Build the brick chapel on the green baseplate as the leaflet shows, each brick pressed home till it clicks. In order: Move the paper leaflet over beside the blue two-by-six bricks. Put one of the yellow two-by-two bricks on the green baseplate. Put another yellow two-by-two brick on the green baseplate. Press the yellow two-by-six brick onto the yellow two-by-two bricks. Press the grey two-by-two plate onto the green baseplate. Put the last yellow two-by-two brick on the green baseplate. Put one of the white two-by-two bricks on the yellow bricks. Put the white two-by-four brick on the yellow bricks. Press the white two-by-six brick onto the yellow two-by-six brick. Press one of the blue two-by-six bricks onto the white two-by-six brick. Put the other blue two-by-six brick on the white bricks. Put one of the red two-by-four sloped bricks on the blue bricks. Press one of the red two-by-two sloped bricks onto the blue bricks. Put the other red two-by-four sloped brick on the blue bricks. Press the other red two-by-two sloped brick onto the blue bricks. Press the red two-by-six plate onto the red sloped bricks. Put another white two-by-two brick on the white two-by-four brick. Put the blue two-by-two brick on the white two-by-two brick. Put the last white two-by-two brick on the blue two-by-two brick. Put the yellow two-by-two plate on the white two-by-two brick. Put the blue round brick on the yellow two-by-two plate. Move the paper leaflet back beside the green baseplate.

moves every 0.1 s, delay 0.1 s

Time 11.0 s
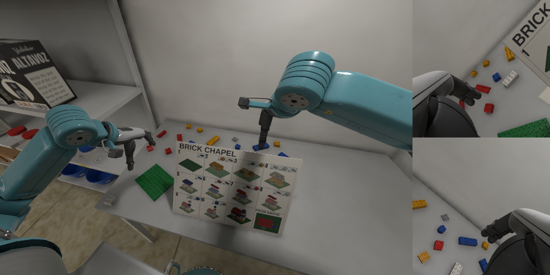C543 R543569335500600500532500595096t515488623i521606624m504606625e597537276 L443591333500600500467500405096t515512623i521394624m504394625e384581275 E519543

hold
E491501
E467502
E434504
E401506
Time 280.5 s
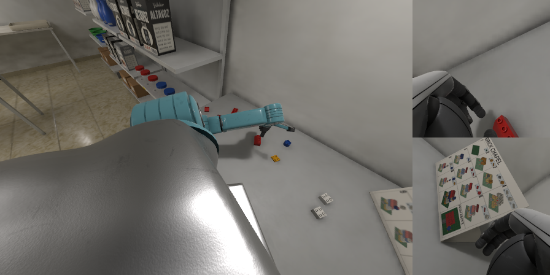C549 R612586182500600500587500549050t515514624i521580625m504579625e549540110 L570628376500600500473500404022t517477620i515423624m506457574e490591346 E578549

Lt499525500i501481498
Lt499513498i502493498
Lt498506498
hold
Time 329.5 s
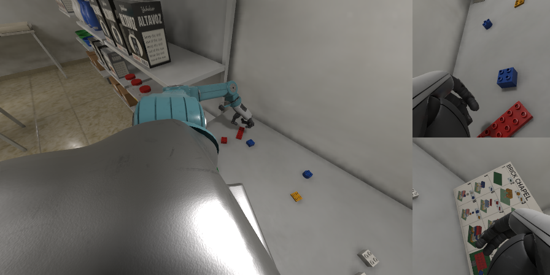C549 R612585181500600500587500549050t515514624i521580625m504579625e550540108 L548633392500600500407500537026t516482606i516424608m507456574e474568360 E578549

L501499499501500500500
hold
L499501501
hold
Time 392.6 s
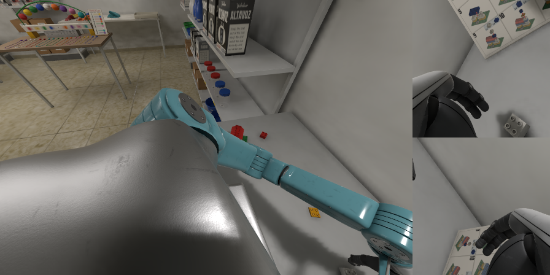C549 R612585182500600500587500549050t515514624i521580625m504579625e549539110 L604620248498600500406498534043t515482624i523424625m507424625e535592308 E578549

L503508491500485499500
L503510493500488499500
L502512495500492499500
L501513497500496499500
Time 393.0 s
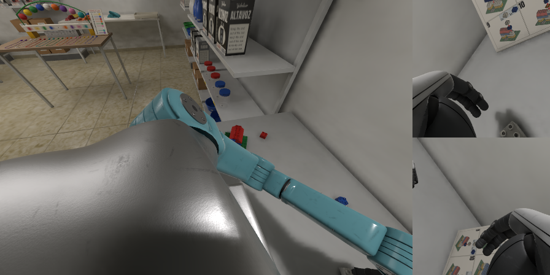C549 R612585182500600500587500549050t515514624i521580625m504579625e549539110 L605623245499600500401499516048t515485624i523421625m507421625e535594303 E578549

L500509499
hold
L500500500500500500500
hold
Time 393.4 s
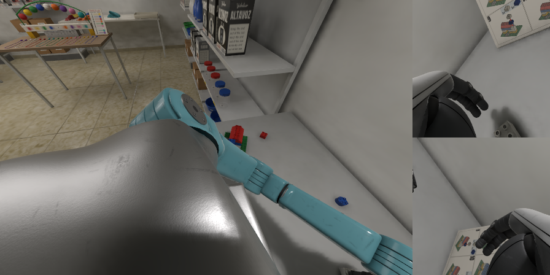C549 R612585182500600500587500549050t515514624i521580625m504579625e549539110 L605627244500600499401500512049t515485624i523421625m507421625e534595302 E578549

L500501500
L500505500
L499510500501500500500
L499517499
L499522499
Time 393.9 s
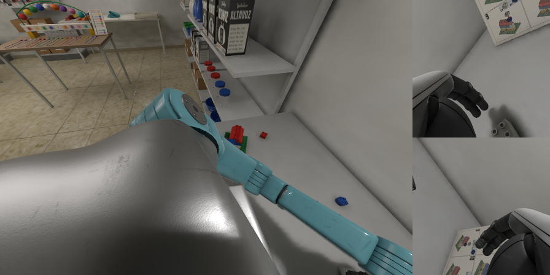C549 R612585182500600500587500549050t515514624i521580625m504579625e549539110 L605630244500600500401500512049t515485624i523421625m507421625e533595301 E578549

L500521500
L500517500
L500511500
L500506500
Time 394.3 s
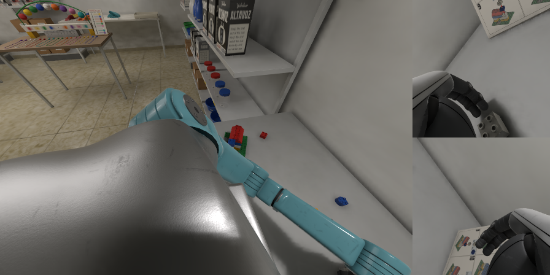C549 R612585182500600500587500549050t515514624i521580625m504579625e549539110 L605638244500600500401500512049t515485624i523421625m507421625e531597301 E578549

hold
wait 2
Lt500494500i500505500m500506500
Lt500488500i500511500m500511500
Lt500488500i500511500m500512500
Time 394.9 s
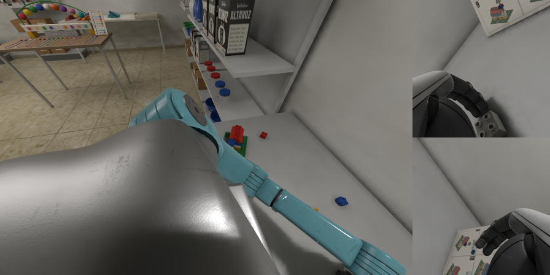C549 R612585182500600500587500549050t515514624i521580625m504579625e549539110 L605639244500600500401500512047t515484624i523422625m507422625e531598300 E578549

Lt500490500i500510500m500507500
Lt500493499i500502500m500503499
Lt502480494i499507498m499509496
Lt503468487i498513495m499515493
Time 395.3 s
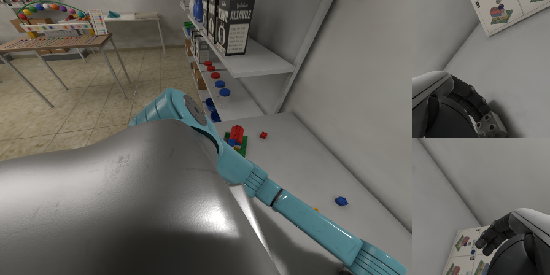C549 R612585182500600500587500549050t515514624i521580625m504579625e549539110 L605639244500600500401500512028t515475625i524432626m507432626e531598300 E578549

Lt503468487i498516495m499516493
L500497500t503467486i498519494m499519492
L500490500m499519493
L500480501
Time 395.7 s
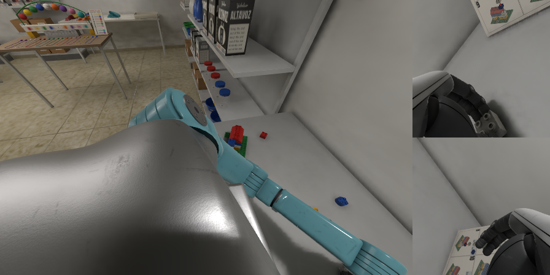C549 R612585182500600500587500549050t515514624i521580625m504579625e549539110 L605639244500600500401500512025t516472624i523431625m506432625e531598300 E578549

L499470502m500518493e509493505
L496462506t503468487i498517495m500517493e510492509
L491457513t502470488e507492514
L485459522500501500500t502471489i499516496m499516494
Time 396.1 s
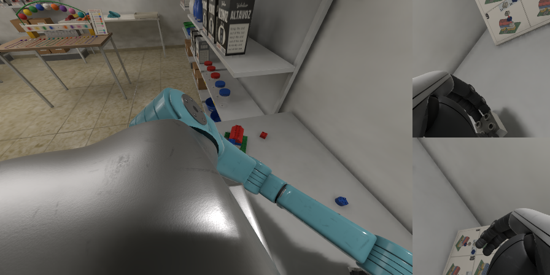C549 R612585182500600500587500549050t515514624i521580625m504579625e549539110 L604627245500600500401500512025t516472624i523432625m507432625e533595303 E578549

L480465530t502472490i499515496m499515494
L475475538500502501500t502473490
L472484542t502474491i498514496m499514495
L471491544501502501500t502475491i498513496
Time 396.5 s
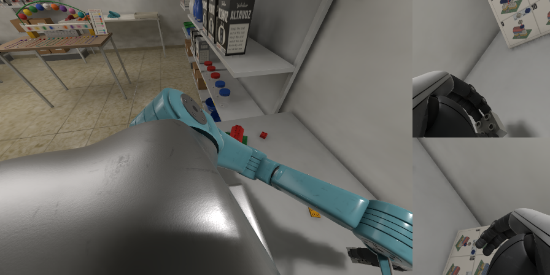C549 R612585182500600500587500549050t515514624i521580625m504579625e549539110 L594611260501600500401501515025t515473624i524432625m507432625e529594318 E578549

L471496545t502476492m499513495
L470498545500502501500t502477492i498512496
L470498545t502476492e463491543
L470498545500502501500i499513497
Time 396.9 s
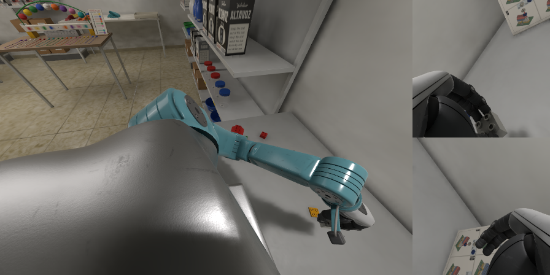C549 R612585182500600500587500549050t515514624i521580625m504579625e549539110 L584609276501600500401501517026t515473624i523432625m506432625e519594331 E578549

L471498545t502473490i499514496m499515494
L471498545500502501500t502471490i498515496
L471498545t502472490
L470499545500501501500m500515494
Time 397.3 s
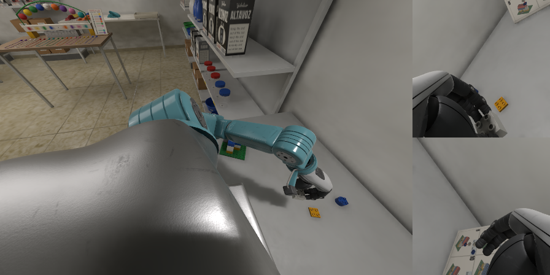C549 R612585182500600500587500549050t515514624i521580625m504579625e549539109 L571608295500600500402500519025t515473624i524432625m506432625e500586349 E578549

L470498545500501500500
L474498538500502500500
L482498528e472433521
L488499520e491422517
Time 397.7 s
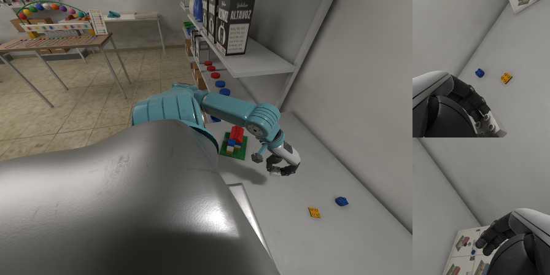C549 R612585182500600500587500549050t515514624i521580625m504579625e549539109 L559607313500600500402500522025t515473624i523432625m507432625e477564363 E578549

L490499516501501500500e508405510
L489499516e512412501
L485498523500501500500
L478498535t502473491i499514496
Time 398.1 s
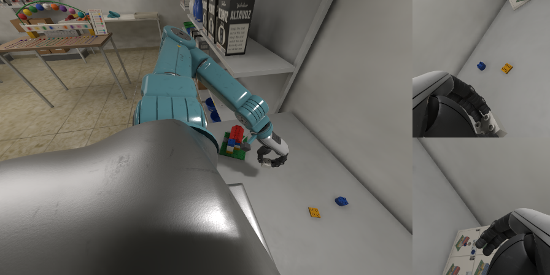C549 R612585182500600500587500549050t515514624i521580625m504579625e549539110 L554606320500600501403500523025t515473624i523432625m507432625e478528367 E578549

L472497543500501501500
L470497545500502501500
L470499544500502500500
L470501544500502500500
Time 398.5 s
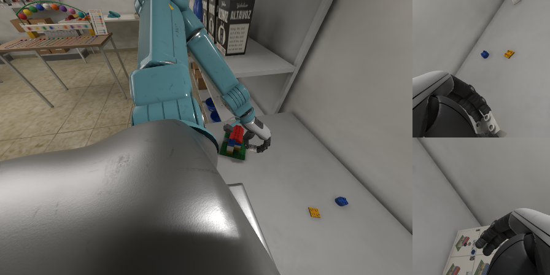C549 R612585182500600500587500549050t515514624i521580625m504579625e549539110 L543605337500600500403500525026t515473624i523433625m507433625e473505360 E578549

L472505541500502501500
L477509534t502474491i499513496m499514495
L484512523500501501500
L492512512
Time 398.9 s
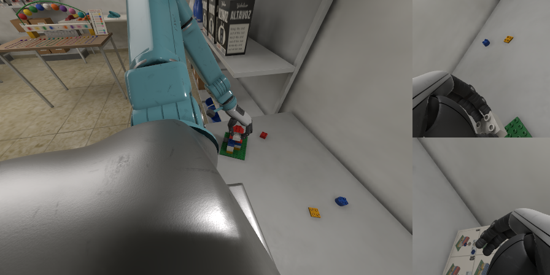C549 R612585182500600500587500549050t515514624i521580625m504579625e549539110 L531607354500600500404500527026t515473624i524433625m507433625e472499356 E578549

L497509504
L499505501
hold
hold
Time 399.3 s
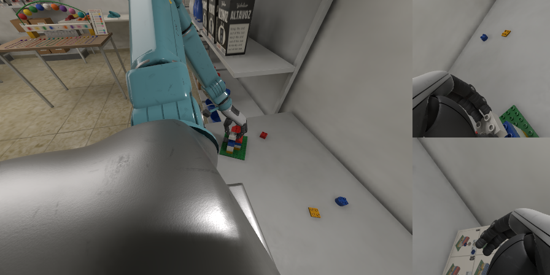C549 R612585182500600500587500549050t515514624i521580625m504579625e549539110 L529611357499600500404499528026t515473624i524433625m507433625e471501358 E578549

L501501498500500499500
L501503497500501498500
L500508498
L500512500
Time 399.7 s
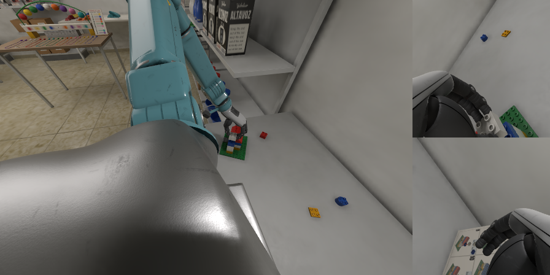C549 R612585182500600500587500549050t515514624i521580625m504579625e549539110 L529611357501600500404501528026t515473624i524433625m507433625e470503358 E578549

L500513501t503474491
L501510501
L501506501
hold
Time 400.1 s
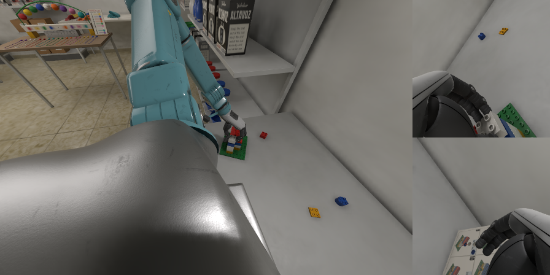C549 R612585182500600500587500549050t515514624i521580625m504579625e549539110 L529616357501600500404501529026t515473624i524433625m507433625e470508360 E578549

L500501501
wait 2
L499501500
hold
L500501499
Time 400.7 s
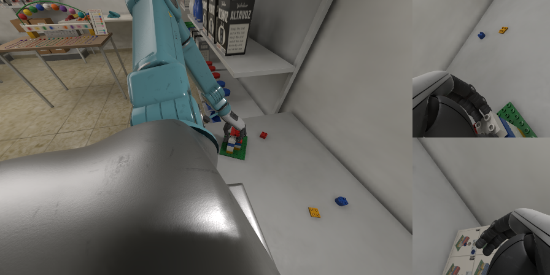C549 R612585182500600500587500549050t515514624i521580625m504579625e549539110 L529617357501600500404501529026t515473624i524433625m507433625e470508361 E578549

hold
L501501499
hold
L502501500t504474491m499513495
L501501500
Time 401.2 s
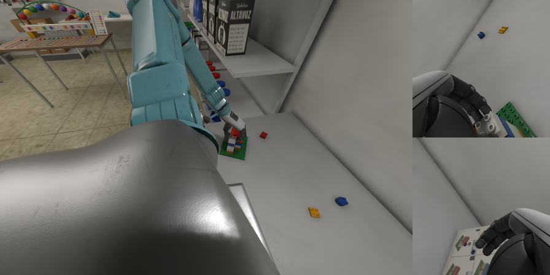C549 R612585182500600500587500549050t515514624i521580625m504579625e549539110 L529617357501600501404501529025t515474624i524433625m507433625e470509361 E578549

L500501500
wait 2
L500503500t504468487i497516495m499516493
L500505500t505466486i497517494m499517492
L499506500m499517493
